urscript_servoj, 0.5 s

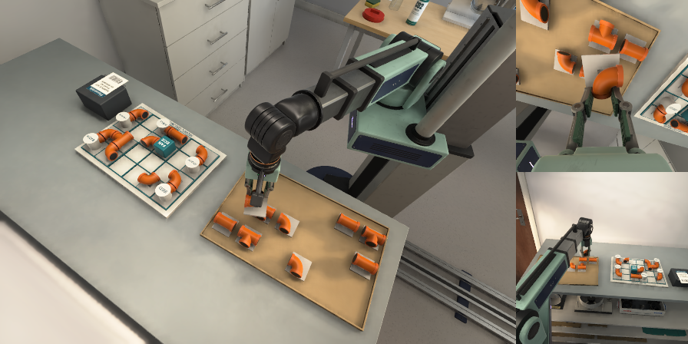R joints -56 98 77 77 0 -98 -42, 388 506 137, 0 0 -100, 99 14 0, 30. Torso joints 610. Base. Camera 361 837 711, 6 -56 -83, -96 -25 10
servoj([-0.9797, 1.7088, 0.077, 0.077, 0.0047, -1.7090, -0.7282])
rq_move(175)
set_torso([0.610])
set_base([0.000, 0.000, 0.0000])

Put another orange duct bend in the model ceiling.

servoj([-0.8722, 1.7069, 0.094, 0.095, -0.0024, -1.7097, -0.4331])
rq_move(207)
set_base([0.000, 0.000, -0.0001])
